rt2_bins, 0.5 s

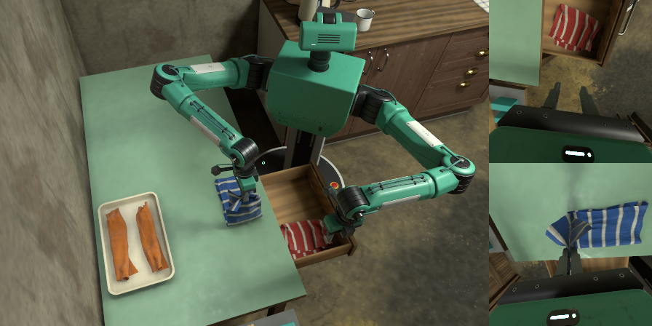R 572 -88 953, 13 10 -99, -77 -62 -17, 4. L 608 238 971, -1 -1 -100, -63 78 0, 39. Base. Camera 1273 153 2139, -57 -20 -80, -36 93 2

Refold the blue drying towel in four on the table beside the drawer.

0 96 105 99 137 118 128 240 128 128 128 128 128 128 165 128 128 128
